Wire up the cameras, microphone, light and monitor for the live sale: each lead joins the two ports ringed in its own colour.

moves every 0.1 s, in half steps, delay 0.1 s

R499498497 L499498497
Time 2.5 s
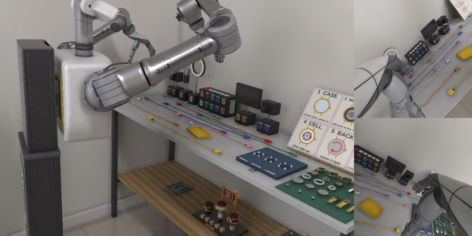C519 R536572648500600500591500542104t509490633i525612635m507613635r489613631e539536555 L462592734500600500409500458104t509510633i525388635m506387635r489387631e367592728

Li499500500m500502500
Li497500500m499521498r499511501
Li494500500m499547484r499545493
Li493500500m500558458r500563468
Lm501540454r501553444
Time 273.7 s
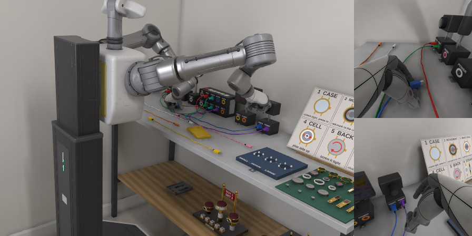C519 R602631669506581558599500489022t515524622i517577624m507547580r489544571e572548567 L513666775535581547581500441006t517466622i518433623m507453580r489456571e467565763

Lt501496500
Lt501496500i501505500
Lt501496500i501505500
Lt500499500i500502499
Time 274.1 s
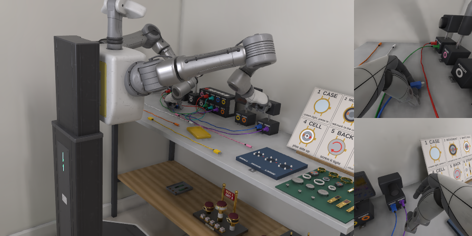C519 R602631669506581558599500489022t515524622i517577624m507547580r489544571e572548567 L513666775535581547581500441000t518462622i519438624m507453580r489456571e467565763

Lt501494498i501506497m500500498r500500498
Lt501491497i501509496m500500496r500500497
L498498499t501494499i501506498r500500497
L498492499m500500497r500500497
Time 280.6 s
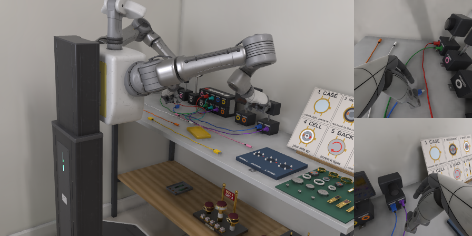C519 R602631669506581558599500489022t515524622i517577624m507547580r489544571e572548567 L510659777547580538579480443007t517466622i519433624m507453580r489457571e453557769

L498516506
L497518501
L498512499
hold
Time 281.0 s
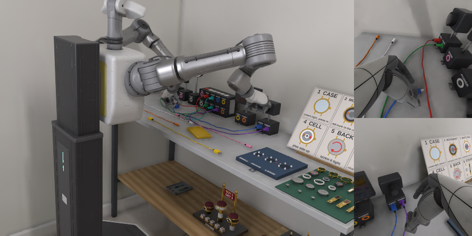C519 R602631669506581558599500489022t515524622i517577624m507547580r489544571e572548567 L510662778548579537579478443006t517465621i519433624m507453580r489457571e453560770

L501506498
L504506495
L507506492t500501502
L507506492
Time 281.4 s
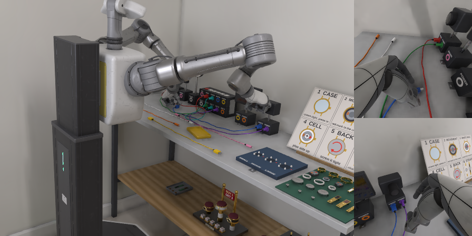C519 R602631669506581558599500489022t515524622i517577624m507547580r489544571e572548567 L511662777548579537579478443003t518462620i519433624m507453580r489457571e454560769

L504506493t499504503
Lt499505504
L499510497t499506504
L498514499
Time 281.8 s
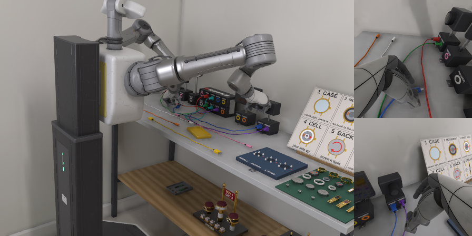C519 R602631669506581558599500489022t515524622i517577624m507547580r489544571e572549567 L512663776548580537579478443009t516468624i519433624m507453580r489457571e455561769

L499512502
L498506499t500498499
Lt501498498
hold
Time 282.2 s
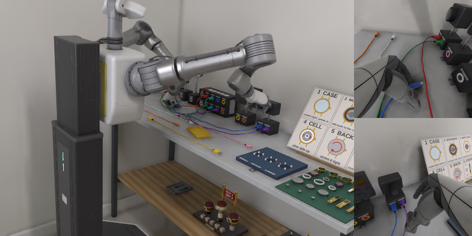C519 R602631669506581558599500489022t515524622i517577624m507547580r489544571e572548567 L512665776548580537579478443008t517467623i519433624m507453580r489457571e456562769

L501498498502500501500t500499499
L503500497503500503500
L504502495506500508500
L501500496507500511500
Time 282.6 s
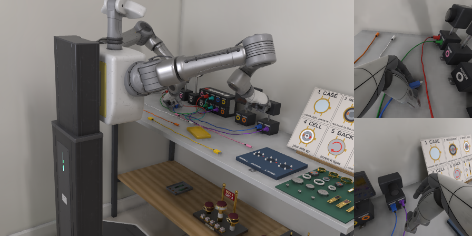C519 R602631669506581558599500489022t515524622i517577624m507547580r489544571e572548567 L513665776546580538580482443007t517466622i519433624m507453580r489457571e458563768

L501500498507500511500
L501500498507500511500
L499502497509500511500
L499502497509500510500
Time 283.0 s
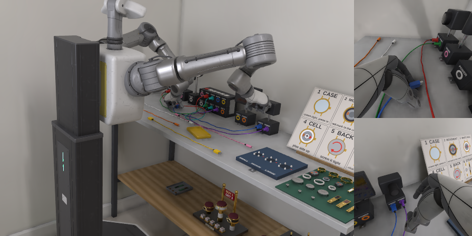C519 R602631669506581558599500489022t515524622i517577624m507547580r489544571e572548567 L513666776539581543581492442007t517466622i519433624m507453580r489457571e463564765

L498502499509500510500
L500502500507500511500
hold
hold
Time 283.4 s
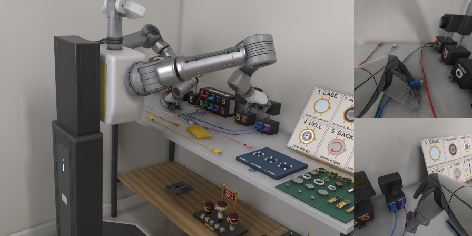C519 R602631669506581558599500489022t515524622i517577624m507547580r489544571e572548567 L513666776534582547581500442007t517466622i519433624m507453580r489457571e467565763

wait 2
Lt500498500i500502500
Lt501495500i500505500
Li500505500
Lt501495500i501505500
